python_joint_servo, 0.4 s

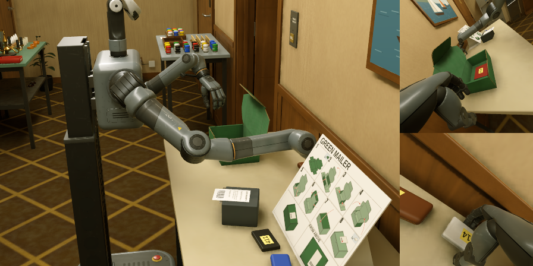R joints 40 35 -20 59 32 -56 17, 741 -383 816, 2 -1 -100, 99 -11 2, 66, tips 16 4 123, 27 85 124, 6 88 125, -16 89 121. L joints -5 40 17 133 80 -90 -32, 437 274 935, 8 -11 -99, -50 85 -14, 42, tips 17 -18 123, 26 -76 124, 6 -76 125, -15 -76 121. Torso joints 618. Base. Camera 115 -1781 1605, 12 93 -36, 99 -13 -2
right.servo_j([0.699, 0.614, -0.347, 1.038, 0.566, -0.976, 0.304])
right.gripper.move(0.066)
right.move_thumb(0.016, 0.004, 0.123)
right.move_index(0.027, 0.085, 0.124)
right.move_middle(0.006, 0.088, 0.125)
right.move_ring(-0.016, 0.089, 0.121)
left.servo_j([-0.081, 0.700, 0.296, 2.321, 1.396, -1.566, -0.553])
left.gripper.move(0.042)
left.move_thumb(0.017, -0.018, 0.123)
left.move_index(0.026, -0.076, 0.124)
left.move_middle(0.006, -0.076, 0.125)
left.move_ring(-0.015, -0.076, 0.121)
torso.move(0.618)
base.move(0.000, 0.000, 0.000)

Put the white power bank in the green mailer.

right.servo_j([0.699, 0.612, -0.348, 1.032, 0.564, -0.967, 0.304])
right.gripper.move(0.042)
right.move_thumb(0.017, 0.012, 0.123)
right.move_index(0.027, 0.083, 0.124)
right.move_middle(0.006, 0.079, 0.125)
right.move_ring(-0.016, 0.081, 0.121)
left.servo_j([-0.078, 0.701, 0.293, 2.319, 1.395, -1.566, -0.552])
